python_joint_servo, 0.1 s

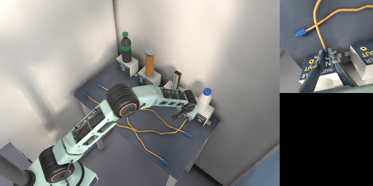R joints 29 49 -3 80 16 35 -33, 617 -316 53, 31 -5 -95, 16 99 1, 14. Torso joints 381. Base. Camera -61 -420 1167, 49 30 -82, 51 -86 0
arm.servo_j([0.514, 0.847, -0.049, 1.400, 0.275, 0.618, -0.578])
arm.gripper.move(0.014)
torso.move(0.381)
base.move(0.000, 0.000, 0.000)

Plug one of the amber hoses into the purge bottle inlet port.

arm.servo_j([0.507, 0.870, -0.044, 1.356, 0.281, 0.594, -0.574])
arm.gripper.move(0.000)
